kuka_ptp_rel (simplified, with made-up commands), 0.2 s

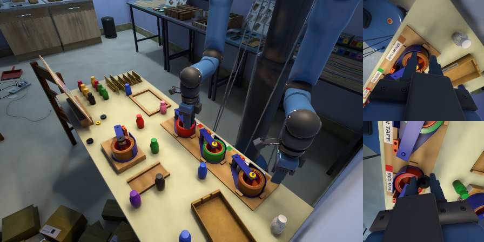R joints -29 2 105 0 -107 -85, 396 -38 107, 0 0 -100, 91 42 0, 29. L joints 26 -8 119 0 -110 94, 347 345 123, 0 0 -100, 87 50 0, 29. Torso joints 779. Base. Camera 828 456 694, -47 -59 -66, -78 62 0

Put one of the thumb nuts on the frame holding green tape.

R: PTP_REL {A1 -7.00, A2 2.34, A3 -2.97, A4 -0.44, A5 0.52, A6 1.65}
R: GRIP(0.0)
